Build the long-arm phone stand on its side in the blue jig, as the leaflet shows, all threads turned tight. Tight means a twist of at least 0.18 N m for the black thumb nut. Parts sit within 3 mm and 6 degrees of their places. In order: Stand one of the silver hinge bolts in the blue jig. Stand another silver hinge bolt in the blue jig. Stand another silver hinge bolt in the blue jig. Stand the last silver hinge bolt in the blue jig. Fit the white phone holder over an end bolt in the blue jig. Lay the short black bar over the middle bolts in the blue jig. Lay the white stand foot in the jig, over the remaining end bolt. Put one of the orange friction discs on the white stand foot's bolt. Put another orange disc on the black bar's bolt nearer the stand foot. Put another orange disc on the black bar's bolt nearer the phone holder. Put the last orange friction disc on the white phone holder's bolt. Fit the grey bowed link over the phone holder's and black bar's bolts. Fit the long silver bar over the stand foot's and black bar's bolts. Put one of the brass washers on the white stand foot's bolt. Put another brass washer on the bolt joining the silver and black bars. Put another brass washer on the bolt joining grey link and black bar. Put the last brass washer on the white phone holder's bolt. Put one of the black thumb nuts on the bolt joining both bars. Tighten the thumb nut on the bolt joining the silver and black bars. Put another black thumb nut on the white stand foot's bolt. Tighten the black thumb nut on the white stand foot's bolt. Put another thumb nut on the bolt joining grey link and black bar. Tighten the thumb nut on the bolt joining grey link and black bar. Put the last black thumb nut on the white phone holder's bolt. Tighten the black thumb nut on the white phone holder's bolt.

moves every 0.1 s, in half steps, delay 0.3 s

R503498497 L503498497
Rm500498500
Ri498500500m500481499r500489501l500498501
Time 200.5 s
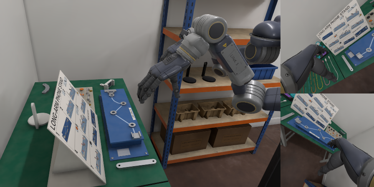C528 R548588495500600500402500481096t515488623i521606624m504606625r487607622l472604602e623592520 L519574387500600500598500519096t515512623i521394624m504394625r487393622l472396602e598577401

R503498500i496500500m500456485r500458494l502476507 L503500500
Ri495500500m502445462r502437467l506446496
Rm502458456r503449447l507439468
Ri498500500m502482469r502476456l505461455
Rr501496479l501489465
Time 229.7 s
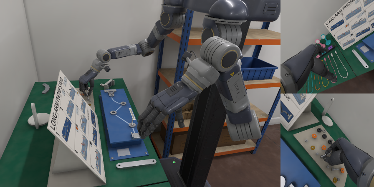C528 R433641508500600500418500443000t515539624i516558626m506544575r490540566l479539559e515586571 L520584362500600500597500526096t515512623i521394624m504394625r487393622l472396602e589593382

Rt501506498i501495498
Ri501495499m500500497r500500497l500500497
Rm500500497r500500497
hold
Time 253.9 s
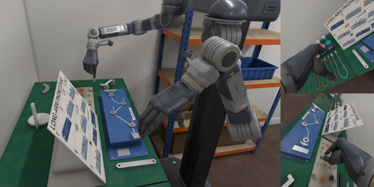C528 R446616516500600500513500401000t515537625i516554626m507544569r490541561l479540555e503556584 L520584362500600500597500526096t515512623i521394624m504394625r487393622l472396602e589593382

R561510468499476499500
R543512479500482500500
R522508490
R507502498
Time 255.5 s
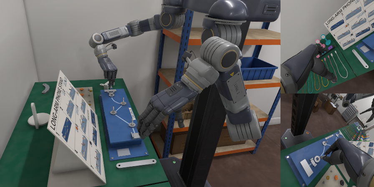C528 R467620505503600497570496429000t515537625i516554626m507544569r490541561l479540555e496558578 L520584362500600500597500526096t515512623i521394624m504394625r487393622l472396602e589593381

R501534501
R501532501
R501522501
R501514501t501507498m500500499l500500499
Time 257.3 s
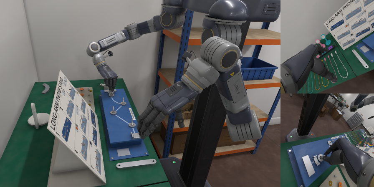C528 R467630506504600497579494438000t515538625i516554626m507544568r490541561l478540555e493562573 L520584362500600500597500526096t515512623i521394624m504394625r487393622l472396602e589593381

Rt500497500i500503500
Rt500496500i499504500
Rt500493499i499510499m500500503r500500502l500500502
Rt500495499i499508499m500499503
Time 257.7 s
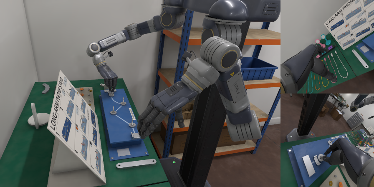C528 R467630506504600497579494438000t515535625i516555626m507544568r490541561l478540555e493562573 L520584362500600500597500526096t515512623i521394624m504394625r487393622l472396602e589593381

Rt500497499i499505499m500499504r500501503l500500503
Rm500500502r500500502
Rm500500502r500500502
Rm500500502r500500502l501500501
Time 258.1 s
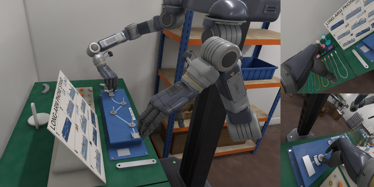C528 R467630506504600497579494438009t515530624i515564625m507543571r490541562l478540556e493562573 L520584362500600500597500526096t515512623i521394624m504394625r487393622l472396602e589593381

Rr500500502
Rr500499501
Rr500499501l500499501
hold
Rt500496501i500506501m499501504
Rt499483503i499519503m498506523
Rt500469501i505531501m497528544
Rt500465498i505531498m500552545
Rt501474496i504522496m502551527
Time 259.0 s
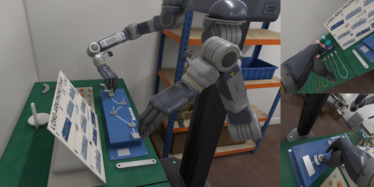C528 R467630506504600497579494438013t515527625i515568626m506543576r490540566l478539559e493562573 L520584362500600500597500526096t515512623i521394624m504394625r487393622l472396602e589593381

Ri505512497m501537507
Rm501518500
hold
hold
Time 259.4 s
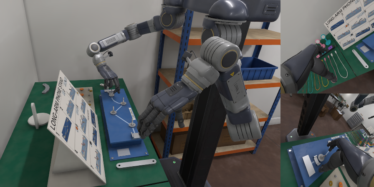C528 R467630506504600497579494438093t515491624i520603625m506594626r490540566l478539559e493562573 L520584362500600500597500526096t515512623i521394624m504394625r487393622l472396602e589593381

hold
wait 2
R501484501500502500500
R500470508501508501500
R495470530501524501500
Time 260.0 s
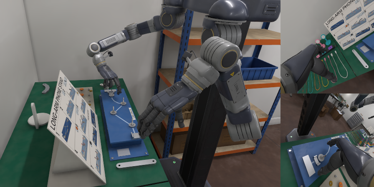C528 R467630506504600497579494438096t515488623i524606624m506606625r490540566l478539559e493562573 L520584362500600500597500526096t515512623i521394624m504394625r487393622l472396602e589593381

R490480556501540501500e551490548
R486488579500552503500e571494556
R484496593501562501500e584498556
R483502597501566501500e586502548
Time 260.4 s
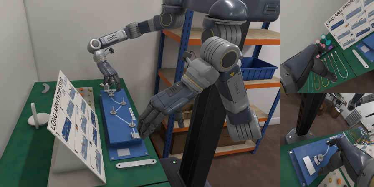C528 R466625510503600497570496429096t515488623i524606624m506606625r490540566l478539559e500560580 L520584362500600500597500526096t515512623i521394624m504394625r487393622l472396602e589593381

R483506597501566501500e584500538
R481512596503566500500
R481518593503564500500
R482524583504558501500
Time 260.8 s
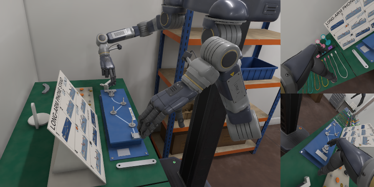C528 R462625530501600497529497404096t515488623i524606624m506606625r490540566l478539559e519560591 L520584362500600500597500526096t515512623i521394624m504394625r487393622l472396602e589593381

R485528570504552501500e544510505
R491528549503540500500e531508501
R496524531503528500500e520510499
R498514514501514501500e510508498
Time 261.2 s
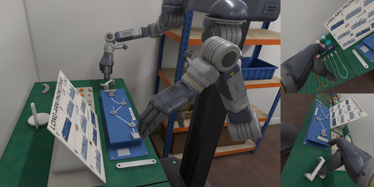C528 R457629550500600499482499402096t515488623i524606624m506606625r490540566l478539559e533563593 L520584362500600500597500526096t515512623i521394624m504394625r487393622l472396602e589593382

R502504504e503502500
R503498500500500500500
hold
hold
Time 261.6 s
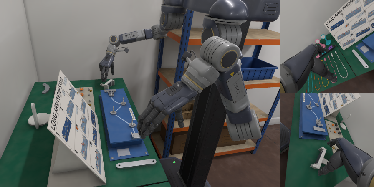C528 R456634556500600500465500406096t515488623i524606624m506606625r490540566l478539559e536564593 L520584362500600500597500526096t515512623i521394624m504394625r487393622l472396602e589593381

hold
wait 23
R503518500
R504536498
R503540497
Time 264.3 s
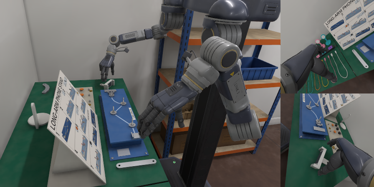C528 R456634556500600500465500406096t515488623i524606624m506606625r490540566l478539559e536564593 L520584362500600500597500526096t515512623i521394624m504394625r487393622l472396602e589593381

R501536499
R503528500
R501518501
R501510501
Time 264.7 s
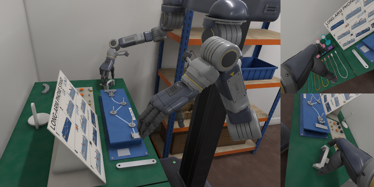C528 R457642556500600500465500406096t515488623i524606624m506606625r490540566l478539559e535569591 L520584362500600500597500526096t515512623i521394624m504394625r487393622l472396602e589593381

R501504501
R501502499
R501500499e497494503
Rt500510502i500490502m500495500
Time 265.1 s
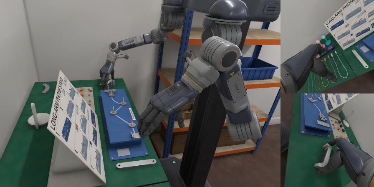C528 R457645556500600500465500406096t515488623i524606624m506606625r490540566l478539559e535570590 L520584362500600500597500526096t515512623i521394624m504394625r487393622l472396602e589593381

hold
Rt500505501i500497501
Rt500502501m500495500
hold
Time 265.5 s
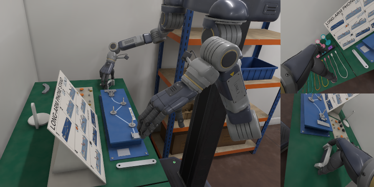C528 R456645556500600500465500406096t515491624i524602625m506604625r490540566l478539559e534570590 L520584362500600500597500526096t515512623i521394624m504394625r487393622l472396602e589593381

Rt500509502i500494501m500499500
Rt500519503i499490502m500496500r500500498l501500498
Rt501528503i499487503m500491501r500500497
Ri499486503m500488501l501500497
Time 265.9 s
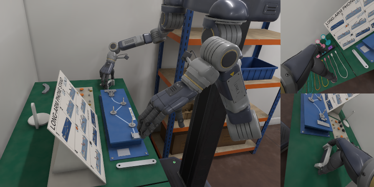C528 R457645556500600500465500406096t515490624i524603625m506601625r490540566l478539559e534570590 L520584362500600500597500526096t515512623i521394624m504394625r487393622l472396602e589593381

Ri499485503r500500497
Ri499484503r500500497l501500498
Rr500500497l500500498
hold
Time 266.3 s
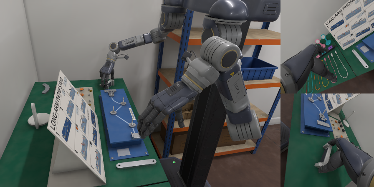C528 R457645556500600500465500406092t515494624i524602625m506601626r490540562l479539556e534570590 L520584362500600500597500526096t515512623i521394624m504394625r487393622l472396602e589593381

R501492501500498500500t500524502m500488500r500500497l500500498
R501480501500496500500
R501468499501486501500r500501497l500501498
R503464497501470501500
R503456494500452500500
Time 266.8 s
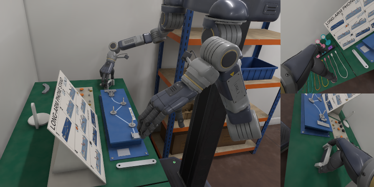C528 R457644556500600500466500406092t515494624i524602625m506601626r490540560l479539554e534569591 L520584362500600500597500526096t515512623i521394624m504394625r487393622l472396602e589593381

R504448487500436500500r499501499l500501499e438462503
R504442477500426500500e428454500
R507442468500420500500e424458491
R510448458500418500500t501524502r500502499l500501499e424464483
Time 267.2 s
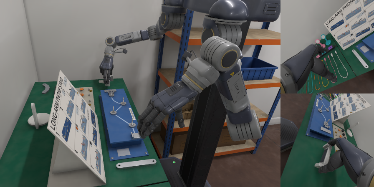C528 R457635555500600500494500400092t515494624i524602625m506601626r490540557l479540552e529566592 L520584362500600500597500526096t515512623i521394624m504394625r487393622l472396602e589593381

R513454450500418500500e425468476
R513464444501418499500e425472467
R514472440501418499500e426478460
R514480437500418500500e428482454
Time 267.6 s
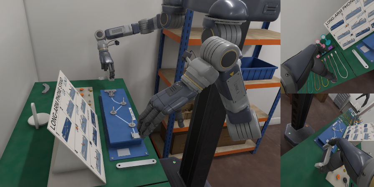C528 R459622546499600500560500420092t515494624i524602625m506601626r490542556l478542551e510554589 L520584362500600500597500526096t515512623i521394624m504394625r487393622l472396602e589593381

R515488435500418500500e429482447
R515496438500422500500e436490443
R514504440500426500500e443494441
R513510450499438499500e453494447
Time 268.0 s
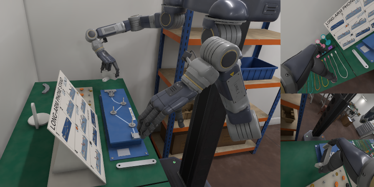C528 R461618533499600500593501464092t515494624i524602625m506601626r490543556l478542551e497551582 L520584362500600500597500526096t515512623i521394624m504394625r487393622l472396602e589593381

R511510464500452500500
R506508478500470500500
R504504493500488500500
hold
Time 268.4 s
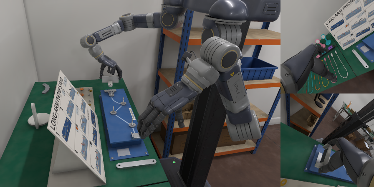C528 R464620521500600500598500520092t515494624i524602625m506601626r490543556l478542551e484549568 L520584362500600500597500526096t515512623i521394624m504394625r487393622l472396602e589593381

hold
hold
R499504501500502500500
R497510503500504500500
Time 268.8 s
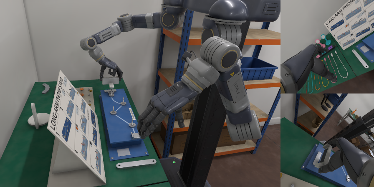C528 R464620519500600500597500526092t515494624i524602625m506601626r490543556l478542551e483549566 L520584362500600500597500526096t515512623i521394624m504394625r487393622l472396602e589593381

R500510500
R503506500
R504504498
R505504497
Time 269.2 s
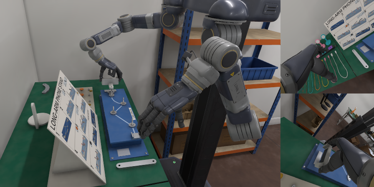C528 R463622520500600500597500524092t515494624i524602625m506601626r490543556l478542551e483550566 L520584362500600500597500526096t515512623i521394624m504394625r487393622l472396602e589593381

R504506498
R501508501
hold
hold
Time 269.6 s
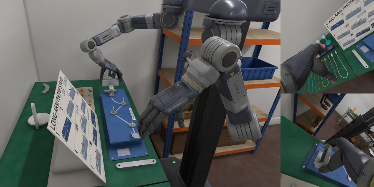C528 R464623519500600500597500524092t515494624i524602625m506601626r490543556l478542551e483551565 L520584362500600500597500526096t515512623i521394624m504394625r487393622l472396602e589593381

hold
R501510501
R501520501
R501524501
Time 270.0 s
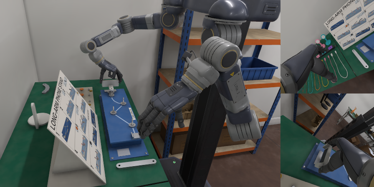C528 R464624519500600500597500524092t515494624i524602625m506601626r490543556l478542551e483551565 L520584362500600500597500526096t515512623i521394624m504394625r487393622l472396602e589593381

R501524501
R503522500
R503516500t501517502i500489502m499491500
Rt500506501i500496501m500497500
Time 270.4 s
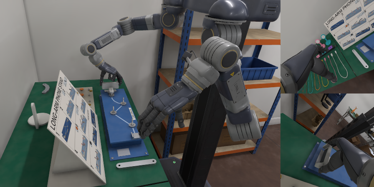C528 R464629519500600500597500524092t515494624i524602625m506601626r490543556l478542551e483553564 L520584362500600500597500526096t515512623i521394624m504394625r487393622l472396602e589593381

R501500501t500499500i500501500m500501500
Rt500499500i500503500m500503500
Rt500498500i500503500m500504500
Rt500498500i500503499
hold
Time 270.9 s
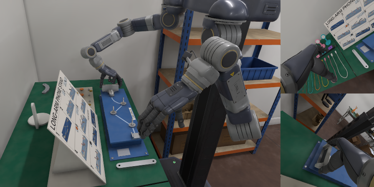C528 R464632519500600500597500524095t515492624i524603625m506602625r490543556l478542551e483555564 L520584362500600500597500526096t515512623i521394624m504394625r487393622l472396602e589593381

Rt501499500
hold
Rt501501500
hold
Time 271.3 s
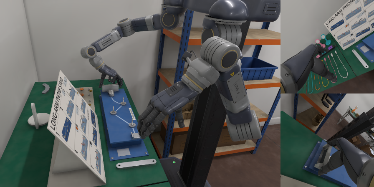C528 R464632519500600500597500524096t515488623i524606624m506605625r490543556l478542551e483555564 L520584362500600500597500526096t515512623i521394624m504394625r487393622l472396602e589593381

Ri499501499
hold
hold
hold
Ri500502499
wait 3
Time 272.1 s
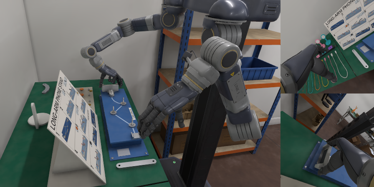C528 R464632519500600500597500524096t515489623i524606624m506605625r490543556l478542551e483555564 L520584362500600500597500526096t515512623i521394624m504394625r487393622l472396602e589593381

hold
Ri500503499
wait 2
R503482500t500499500i500499500r500500501l500500501e496486502
R503464500i500498501r500500503l500498504e495478503
R503450503i500498501r500499504l500499503e498474509
R503446503r500498507l501498505
R501464501i500498501l500500503
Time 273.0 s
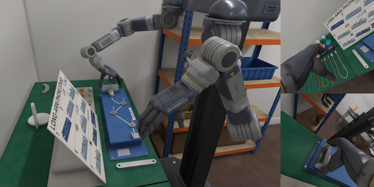C528 R464629519500600500597500524096t515488623i524607624m506605625r490543557l478542551e483553564 L520584362500600500597500526096t515512623i521394624m504394625r487393622l472396602e589593381

Rr500500503l500500503
Rr500500502l500500502
Rr500500502
hold
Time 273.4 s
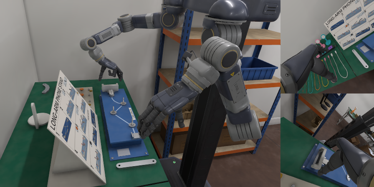C528 R464620519500600500597500524096t515488623i524606624m506605625r490541564l478540557e483549566 L520584362500600500597500526096t515512623i521394624m504394625r487393622l472396602e589593381

Rr500499501l501500501
B503497504
B512490516
Rl500499501 B523480532
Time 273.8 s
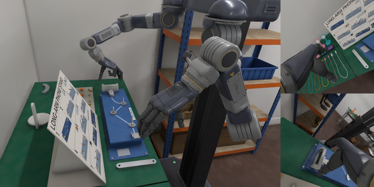C528 R464621519500600500597500524096t515488623i524605624m506605625r490541566l478540558e483549566 L520584362500600500597500526096t515512623i521394624m504394625r487393622l472396602e589593381

B533472546
B540467553
B542466555
B538469550
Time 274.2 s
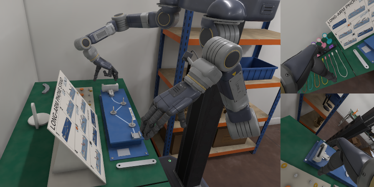C528 R451620514499600500595501532096t515488623i524605624m506605625r490540566l479539560e464549562 L521584362500600500594500534096t515512623i521394624m504394625r487393622l472396602e587593388

R507496498501500501500 B529476540
B518485526
B507494511
hold
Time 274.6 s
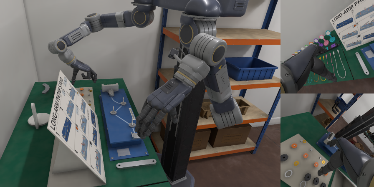C528 R425621503500600500589500546096t515488623i524605624m506605625r490540566l478539560e433549553 L517584364501600500588499548096t515512623i521394624m504394625r487393622l472396602e581593399

hold
R500500500
hold
hold
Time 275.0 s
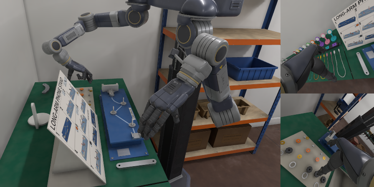C528 R424620501499600500588500548096t515488623i524605624m506605625r490540566l478539560e430549551 L520583364500600500587500550096t515512623i521394624m504394625r487393622l472396602e581593401

hold
hold
hold
hold
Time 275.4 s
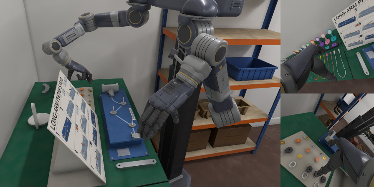C528 R423621501500600501588500548096t515488623i524605624m506605625r490540566l478539560e430549551 L518584363500600500587500550096t515512623i521394624m504394625r487393622l472396602e580593400

R496500504500516500500t500510501i500496501m500495500
R490500508500536500500t500517502i500489501m500488500
R499500504500554500500t500515501i500487501m500488500
R510500495500566500500t500512500i500489500m500488500e520516537
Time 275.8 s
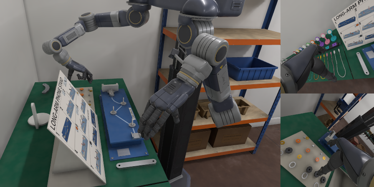C528 R423621501500600501590500544096t515490623i523604625m506604625r490540566l478539560e430550552 L519584363500600500587500550096t515512623i521394624m504394625r487393622l472396602e580593400

R513502485500576500500t500511500i500490500m500488500e523518540
R509502478499582501500t500513500i500490500m500488500e528524541
R493504481499582501500t500513500i500490500m500488500e532524542
R478504486500582500500i500490500m500488500e533520541
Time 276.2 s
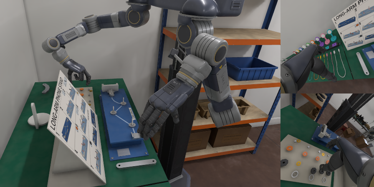C528 R424621500500600501600500496065t515508625i523589626m506588625r490540566l478539560e435553560 L519584363500600500587500550096t515512623i521394624m504394625r487393622l472396602e580593400

R465506491499584499500t500502500i500490500m500495500e535520539
R457508497497584500500t500502500i500495500m500495500e536518538
R451508504499584501500t500502499i500498499m500498499e537516536
R445510510501582501500t500510498i500496499m500494499r500501498l501501498e536516532
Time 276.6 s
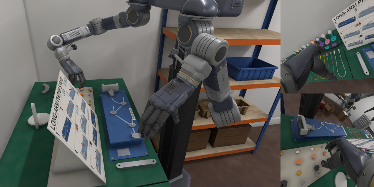C528 R421622497500600501582500443041t515520625i523577626m506575626r490540566l478539560e440557567 L519584363500600500587500550096t515512623i521394624m504394625r487393622l472396602e580593400

R439512517500582500500t500502500i500497500m500499500r500501500l501500500e533512529
R435514525499584501500t500505499i500495499m500497499r500500499l500500499e533510527
R434518535500584503500t500495501i500501500m500502500r500500501l500500501e531506525
R433520545501582501500e528504523
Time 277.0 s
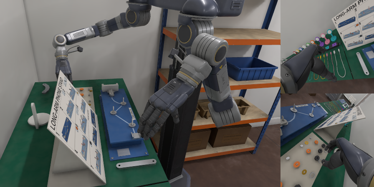C528 R407625498501600500524500403030t515526623i523571625m506570625r490541565l479539559e450561577 L519584363500600500587500550096t515512623i521394624m504394625r487393622l472396602e580593400

R435522555500582500500e524498521
R438524563500582500500e520492520
R446528575501578501500e520490520
R455530583501572501500e519492517
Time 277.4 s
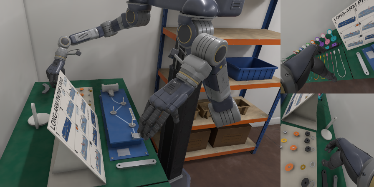C528 R393629506501600500468500405035t515522624i523571625m506572625r490540566l479539559e455562581 L519584363500600500587500550096t515512623i521394624m504394625r487393622l472396602e580593400

R467530578501568501500e519502512
R478530566501564501500
R485526543501554501500
R491522525501542501500
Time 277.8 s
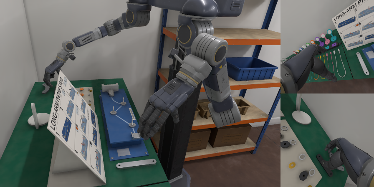C528 R381636524501600500417500444036t515521624i523572625m506572625r490541566l479539559e460561585 L519584364500600500587500550096t515512623i521394624m504394625r487393622l472396602e580593400

R496512510501524501500
hold
hold
R503498500500500500500
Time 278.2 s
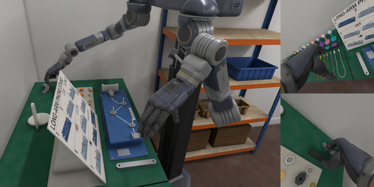C528 R378641531500600500404500473036t515521624i523572625m506572625r490541566l479539559e464568584 L519584363500600500587500550096t515512623i521394624m504394625r487393622l472396602e580593400

hold
R503506500
R503522500
R504532498
R503532500
